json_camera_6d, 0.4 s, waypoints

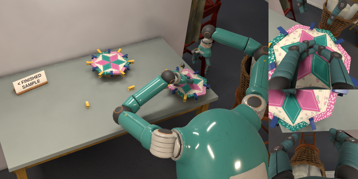R 377 -130 2078, -6 73 68, -46 -62 63, 87, tips 0 -53 146, 12 52 147, -12 51 147. L 295 -54 2023, 54 3 84, 78 35 -52, 0, tips 0 8 144, 12 -2 146, -12 1 141. Base. Camera 2182, 5 -74 -67
{"right": {"position": [0.377, -0.130, 2.078], "rotation": [-0.884, 0.278, -0.375, -0.463, -0.619, 0.634], "gripper": 0.087, "thumb": [0.000, -0.053, 0.146], "index": [0.012, 0.052, 0.147], "middle": [-0.012, 0.051, 0.147]}, "left": {"position": [0.295, -0.054, 2.023], "rotation": [0.311, -0.935, -0.170, 0.779, 0.353, -0.518], "gripper": 0.000, "thumb": [0.000, 0.008, 0.144], "index": [0.012, -0.002, 0.146], "middle": [-0.012, 0.001, 0.141]}, "base": [0.000, 0.000, 0.000]}

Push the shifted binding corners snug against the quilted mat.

{"right": {"position": [0.364, -0.120, 2.072], "rotation": [-0.777, 0.391, -0.493, -0.627, -0.553, 0.548], "gripper": 0.092, "thumb": [0.000, -0.055, 0.146], "index": [0.012, 0.054, 0.147], "middle": [-0.012, 0.054, 0.147]}, "left": {"position": [0.294, -0.044, 2.032], "rotation": [0.319, -0.936, -0.151, 0.782, 0.350, -0.516], "gripper": 0.000, "thumb": [0.000, 0.007, 0.144], "index": [0.012, -0.001, 0.146], "middle": [-0.012, -0.008, 0.146]}, "base": [0.000, 0.000, 0.000]}
